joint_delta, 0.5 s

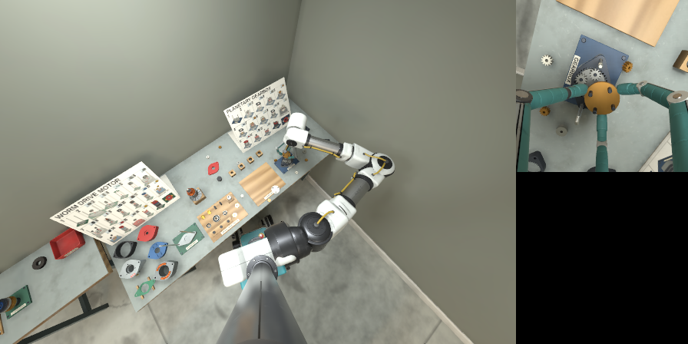R joints 76 73 -72 127 85 -93 41, 472 -340 93, 1 0 -100, 98 22 1, 43, tips 0 -28 199, 25 15 199, -23 13 199. Torso joints 313. Base. Camera 85 -28 1012, 34 -11 -93, -33 -94 0

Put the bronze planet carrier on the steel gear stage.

R466528486521473535505485t500510497i487490496m512493497 B500500500
